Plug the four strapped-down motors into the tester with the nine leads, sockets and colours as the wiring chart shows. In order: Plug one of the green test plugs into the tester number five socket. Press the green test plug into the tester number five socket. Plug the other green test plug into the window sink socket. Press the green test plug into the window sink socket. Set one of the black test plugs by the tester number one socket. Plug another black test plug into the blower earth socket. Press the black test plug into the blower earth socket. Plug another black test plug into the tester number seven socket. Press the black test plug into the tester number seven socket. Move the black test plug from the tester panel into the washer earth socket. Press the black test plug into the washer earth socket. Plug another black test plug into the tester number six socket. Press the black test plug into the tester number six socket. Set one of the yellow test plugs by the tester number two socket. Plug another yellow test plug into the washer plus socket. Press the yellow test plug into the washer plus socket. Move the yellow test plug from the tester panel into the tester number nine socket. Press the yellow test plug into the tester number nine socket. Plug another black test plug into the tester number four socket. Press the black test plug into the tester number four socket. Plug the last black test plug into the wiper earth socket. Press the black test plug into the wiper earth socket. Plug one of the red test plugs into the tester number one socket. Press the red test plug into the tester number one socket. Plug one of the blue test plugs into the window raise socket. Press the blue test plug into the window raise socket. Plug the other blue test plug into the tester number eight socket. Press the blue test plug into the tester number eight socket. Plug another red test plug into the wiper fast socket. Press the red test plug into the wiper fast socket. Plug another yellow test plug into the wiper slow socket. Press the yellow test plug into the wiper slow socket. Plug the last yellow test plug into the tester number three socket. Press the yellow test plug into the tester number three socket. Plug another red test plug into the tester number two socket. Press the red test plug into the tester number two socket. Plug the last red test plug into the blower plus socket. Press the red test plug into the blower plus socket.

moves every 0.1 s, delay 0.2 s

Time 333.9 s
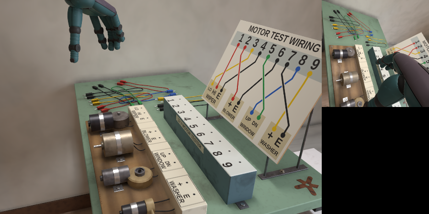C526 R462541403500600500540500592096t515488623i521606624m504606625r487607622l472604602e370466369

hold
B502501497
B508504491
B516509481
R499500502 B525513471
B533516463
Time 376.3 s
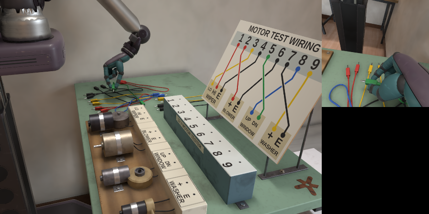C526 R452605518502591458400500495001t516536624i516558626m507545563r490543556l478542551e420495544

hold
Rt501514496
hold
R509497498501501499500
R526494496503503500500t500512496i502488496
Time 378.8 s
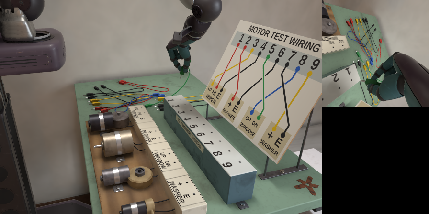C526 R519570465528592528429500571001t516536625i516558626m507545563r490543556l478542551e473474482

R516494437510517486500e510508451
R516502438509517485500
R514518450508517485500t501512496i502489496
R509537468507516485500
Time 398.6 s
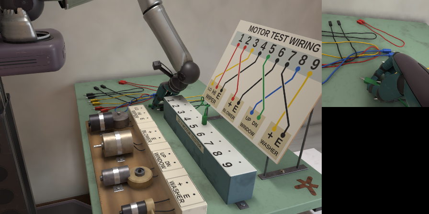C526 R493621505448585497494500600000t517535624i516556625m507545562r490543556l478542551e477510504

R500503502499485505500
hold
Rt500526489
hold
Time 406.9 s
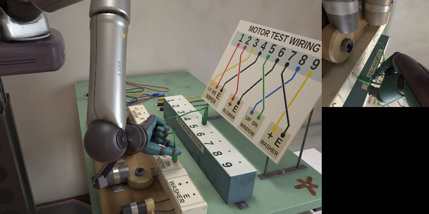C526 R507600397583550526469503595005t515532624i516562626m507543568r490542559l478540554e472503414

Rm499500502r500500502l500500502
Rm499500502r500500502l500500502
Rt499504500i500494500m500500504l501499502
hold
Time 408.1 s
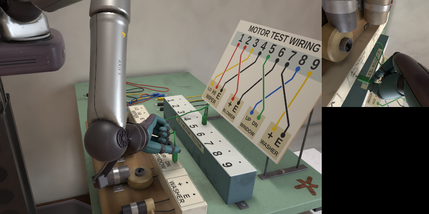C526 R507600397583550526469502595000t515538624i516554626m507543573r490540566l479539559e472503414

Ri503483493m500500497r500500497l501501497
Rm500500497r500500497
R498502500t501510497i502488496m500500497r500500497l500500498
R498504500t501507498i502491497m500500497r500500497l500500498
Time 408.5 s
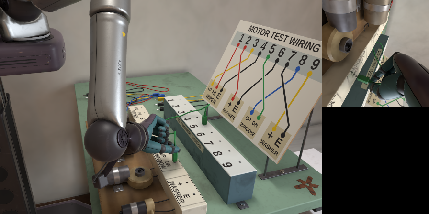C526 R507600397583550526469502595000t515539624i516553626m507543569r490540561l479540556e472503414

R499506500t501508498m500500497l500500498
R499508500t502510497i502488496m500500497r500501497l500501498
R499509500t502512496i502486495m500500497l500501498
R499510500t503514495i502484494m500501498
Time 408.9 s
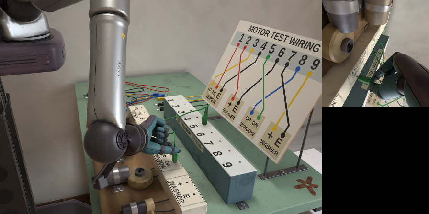C526 R507601397583550526469502595000t513538624i516554626m507543566r490540558l479540553e472504414

R499511500t504516495i503482493r499501499l500501499
R500511500t505517494i504480492m500501499l500501499
R499509500m500501499r499501499
Rr500502499
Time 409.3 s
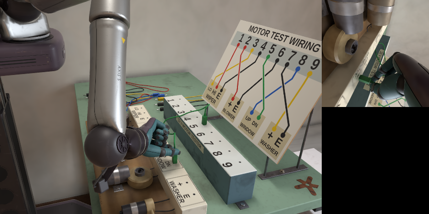C526 R507602397583549526469502595000t512540624i516555626m507544563r490541557l478541551e472506413

hold
hold
R499505500t505514495i504482493m500500501r500500501
R499501501t504505498i501492497m500500502r500498503l501498502
R499500501t504494500i499504498m500499508r500497506l500499505
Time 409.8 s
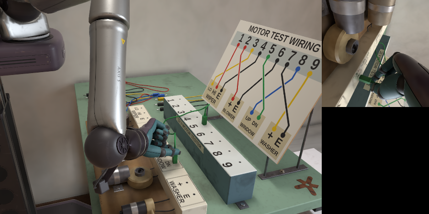C526 R507602397583549526469502595000t512540624i517555626m507545563r490543556l478542551e472506413

R499501499t501491500i496509499m500500508r500498508l500498505
R499499500t502491500i498511499r500499507l500499504
Rt500494501i498509500m500500502l500500502
R498498501i498503500m499500502l501500502
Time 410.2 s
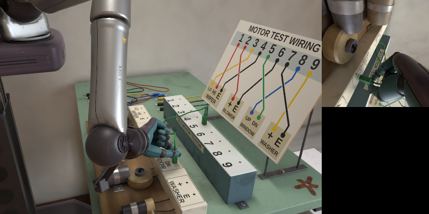C526 R507602397583550526469502595006t515532624i516562625m507545571r490540564l478539556e473505414

R496496500i500499500
R484488496t500501500i500498500l500500502
R471477494500500501500m500499501l500500502e488476493
R463470504498500506500e490461504
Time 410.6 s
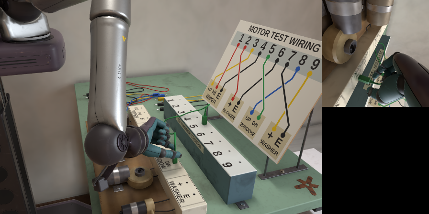C526 R506601397583550526469502595010t515529625i515564625m506545573r490540566l479539558e472504414

R461469520496500513500m500499501
R465480541495499518500
R468493555494499521500m500500501
R470501563494499521500
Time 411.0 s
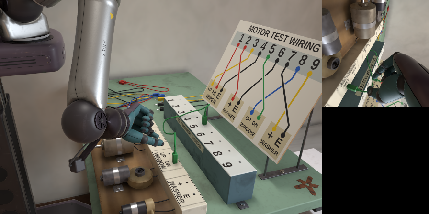C526 R493592401576560523469503595009t515530625i515564625m506543574r490540566l478539560e471490419

R471502565493499522500
R471501566494499522500
R471500566494499522500
R471500567494499521500
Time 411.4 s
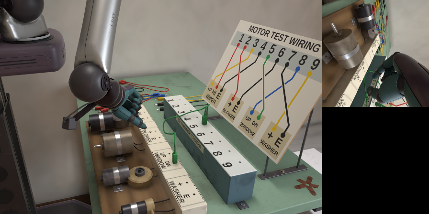C526 R483593423559579518468502595009t515530625i515564625m506544574r490540566l478539560e475479439

R471499566493499521500
R471499566493500521500
R471498565493500521500
R472498565494500521500e482485568
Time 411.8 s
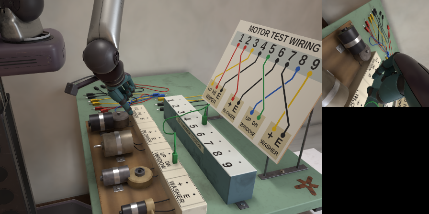C526 R473594445537592511467502594009t515530625i515564625m506544574r490540566l478539560e473471461

R472499565494499522500e479487566
R472500566494499522500e476490563
R472500566493500521500
R472501565493500521500
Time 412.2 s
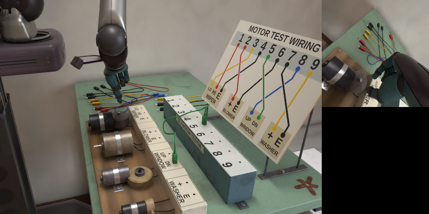C526 R462594467513599504466501594009t515530625i515564625m506544574r490540566l478539560e466466484

R472502565493500521500
R472503565493500521500
R472504565493500521500
R472506564494500520500
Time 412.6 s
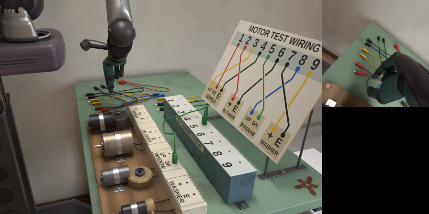C526 R452595489488599495466501594009t515530625i515564625m506544574r490540566l478539560e456465501

R472510563494500520500
R473516562493500521500e488526538
R475522560493500521500e494536538
R478531552493500520500
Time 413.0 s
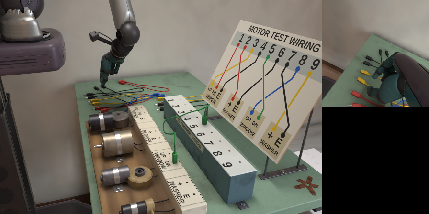C526 R442598511465593486465500594009t515530625i515564625m506544574r490540566l478539560e450470514

R482538542494501518500
R488541528495501516500
R493539516496501513500
R496526507
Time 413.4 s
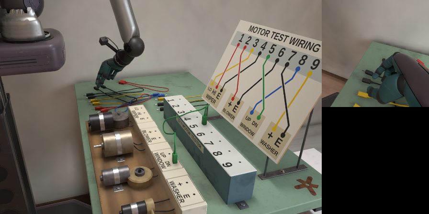C526 R434609527445581479465501594009t515530625i515564625m506544574r490540566l478539560e451486525

R498513502
hold
hold
hold
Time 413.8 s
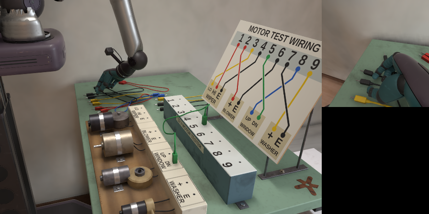C526 R433616529440576477465500594009t515530625i515564625m506544574r490540566l478539560e454495527

R500500498
R498501498t500501500
R489505498502498495500t501507498i501494499m500500499r500500499l500500499
R480509498504497491500t500501500i500501500m500500501r500500501l501500500
R479511498504497491500t500508498i501493498m500500499r500500499l501500499
R485511497503498494500t499497501i499502501m500500501r500500501l501500500
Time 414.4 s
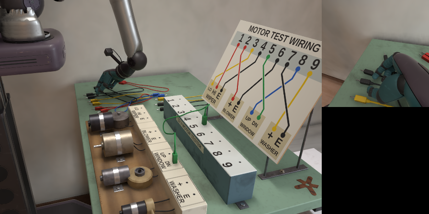C526 R432617528442578478465500594004t516533624i516561625m506544574r490540566l478539559e453494528

R492508498501499497500
hold
Ri500501500
hold
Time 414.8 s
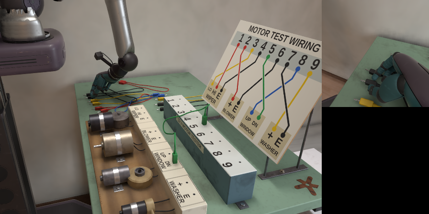C526 R427621528448583479462500593006t515532624i515562626m506543575r490540566l479539559e452495529

hold
hold
hold
R500501497
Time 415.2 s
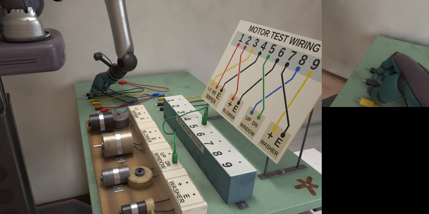C526 R427621528448583479462500593006t515532624i515562625m506544575r490540566l479539559e452495529

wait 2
Rt500498500
Rt500497500
hold
Rt500497501
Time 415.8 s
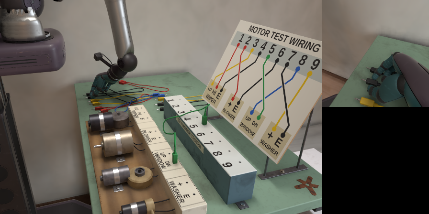C526 R427621528448583479462500593005t515533624i515562625m506544575r490540566l479539559e452495529

Rt499494501i499504500
R499500499t499493501i499505500
hold
Rt498494500
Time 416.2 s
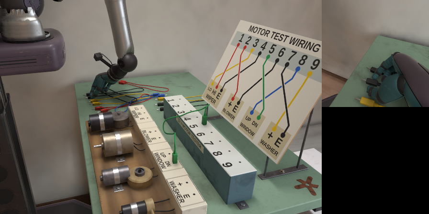C526 R427621528448583479462500593010t516529624i515564625m506544575r490540566l479539559e452495529

R499500500i500503500
hold
R499501501t499500500i500501500m500500499
Rt500513497i501488497m500500498r500500498l500500499
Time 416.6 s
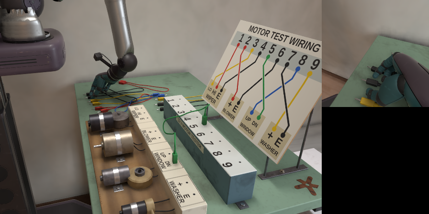C526 R427621528448583479462500593015t516525624i515567625m506544575r490540566l479539559e452495529

Rt502527491i504475491m500500497r500500497l500500497
Rt504540483i507465483m500500497
Rt503528488i505475488m500500497r500500497
Rt502519493i503482493m500500497r500500497l501501498
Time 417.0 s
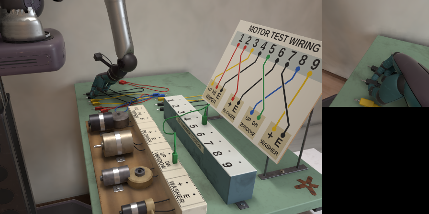C526 R427621528448583479462500593000t516536622i517557622m506544572r490540564l479539557e452496529

Rt501511496i502489496m500500497l501501498
Rt500503499i501497499m500500497r500500497l500500498
Rt499495501i499504501m500500497r500500497l500500498
Rm500500497l500500498
Rt499497501
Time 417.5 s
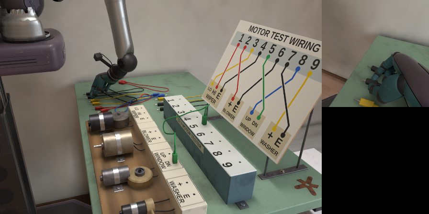C526 R427621528448583479462500593001t516536623i516558623m506544568r490540560l479540554e452495529

R500501500499499504500t500501500i500499500m500500501r500500501l500500501
R502503500497498507500t500502499i501496499m500500502
R502505500497498508500t500502499
R501505500497499507500t498498501i499503501m500500507r500501506l500499506
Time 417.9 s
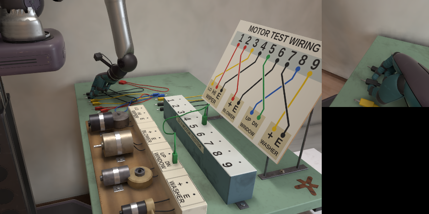C526 R427621528446581478462500592003t516534623i516561624m507544566r491540559l479540553e452497529

R501505499t499504500i500498500m500500505r500501505l500499504
R500504499t499512497i501491497m500500501r499501501l500500501
Rt500517494i502485494m500500497r500500497l501501497
Rt498512496i501489496
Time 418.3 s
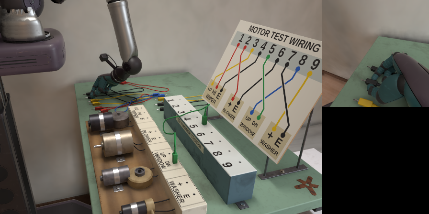C526 R427622529441576474461500592002t518534623i517559624m507544572r491540564l478539558e453500529

Rt498507498i501493498m500500497r500500497l501501498
Rt497504499i500496499m500500497r500500497l500500498
Rt499514495i502487495m500500497l500500498
Rt500528487i504474487m500500497r500501498l500501498
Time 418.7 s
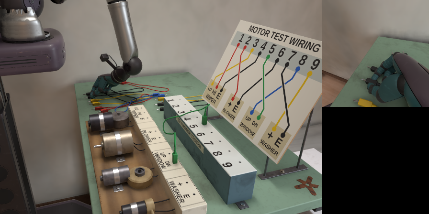C526 R427622529440576475461500592000t518536623i517558623m507544568r490540561l479540555e453500529

Rt503537479i507465479m500501498
Rm500501498r499501498l500501498
Rt502536479i506465478m500501498r499501498
Ri507465479
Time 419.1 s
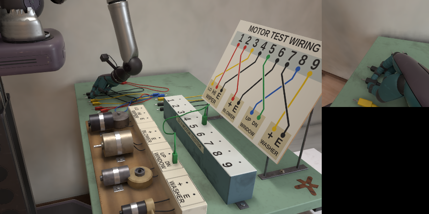C526 R427622529440576475461500592000t518538623i517558623m507544565r490541558l479541553e453500529

Rr500501499
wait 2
R502486498501500496500
R506468497503500493500
R514451496505501487500t502532482i507466480m500500499r500501499
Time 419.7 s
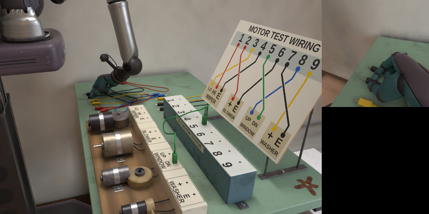C526 R427622529440576475461500592000t518538622i516558623m507545563r490542556l478542551e453499529

R522446495507501482500t502526488i506472486l500501499
R531448493509501479500t502529485i506468483
R538454491509501478500t503533481i507465479
R544461487509501477500t504536479i508464477
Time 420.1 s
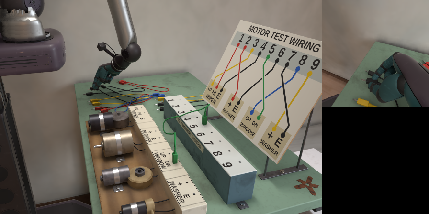C526 R433607528453586480462500592000t517538622i516559624m507545562r490543556l478542551e447478523

R547467483509501477500
R549473478509501477500
R550478475509502477500t504535480
R551483473509502477500t502529485i506469483e503483477
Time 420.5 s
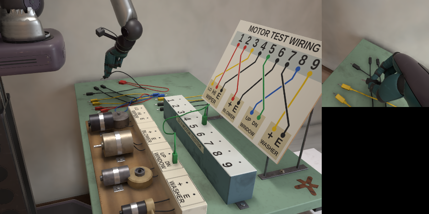C526 R449594524478597491463500593000t517538622i516558624m507545562r490543555l478543550e443463513

R551486472508502477500t501522490i504476489m500501499r500501499l500500499
R551488470508501477500t500515494i503483493
R551489469508501477500t500514495i502484494
R550490467508501477500t501514495r499500500l500500501
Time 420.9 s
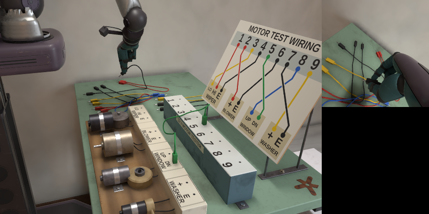C526 R468589516505600502465500594000t516538622i517559624m507546562r490543555l478543550e445458505

R549491466508502476500m500499501
R548492464508502476500
R547493462508501476500t503517494i503483493r500500501
R545494459508501476500
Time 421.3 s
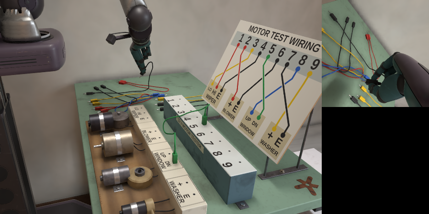C526 R487585506531594511466500594000t515537623i516558624m507545562r489544555l477543550e451458497

R543495456508501476500
R539498453508502476500e535522471
R535503451508502476500e537528469
R529513456507502478500
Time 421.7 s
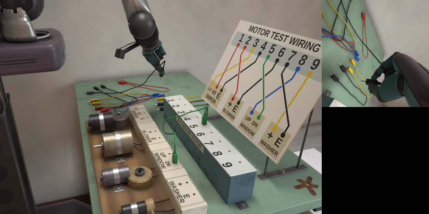C526 R503583493556581519467500595000t516537623i517558624m507545562r490544556l477543551e462463487

R522522463506501480500
R514526476504501486500
R507526486
R502517495501500497500
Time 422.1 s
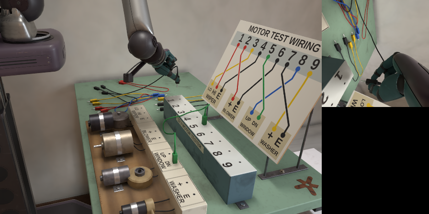C526 R514587479574563524469500595000t516537623i517558624m507545562r490544556l477543551e474475477

R500509498
R499502500500500499500
Rt504517493l501499500
hold
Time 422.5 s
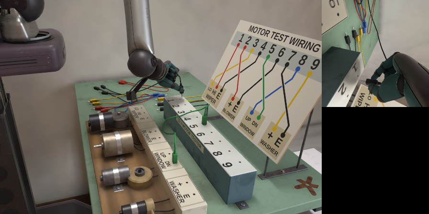C526 R515592477577559525469500595000t516537623i517558624m507545562r490544556l477543551e478480475

hold
hold
hold
hold
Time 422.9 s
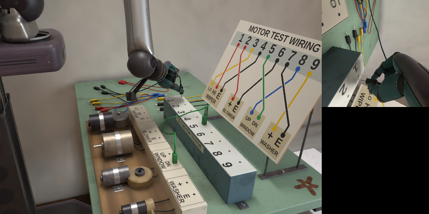C526 R515592477577559525469500595000t517537623i517558624m507545562r490544556l478542551e478480475

R499499500
hold
hold
R498501502501500505500
R498503503501500510500
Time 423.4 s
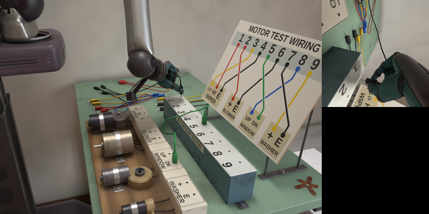C526 R515592477577559525469500595000t517537623i517558624m507545562r490544556l478542551e478480475

R498503503501500509500
R499504501
R499505500
R499506500
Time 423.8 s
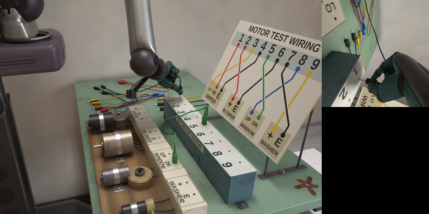C526 R515593478572565525470497595000t517537623i517558624m507545562r490544556l478542551e477480476

hold
hold
hold
R499500499t502516495i502484494
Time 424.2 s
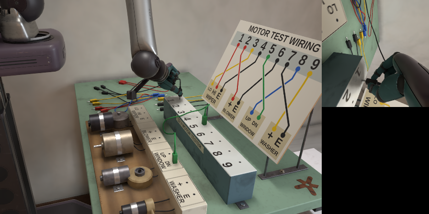C526 R515595478571565525470496595000t517537623i517558624m507545562r490544556l478542551e478481476

R499499499t502513496i502486495
R499500499t502512496i502488496
R499501499t502511496i502489496
R499502499t502510496
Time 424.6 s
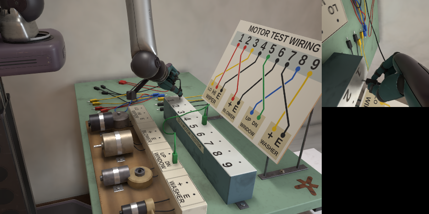C526 R515595478571565525470496595000t517537623i516559625m507545562r490544556l478542551e478481476

R500502499t502511497i501488496
R500503499t502513496i502486495
R500503499t502516494i502484494
R499504499t503518493i503482493
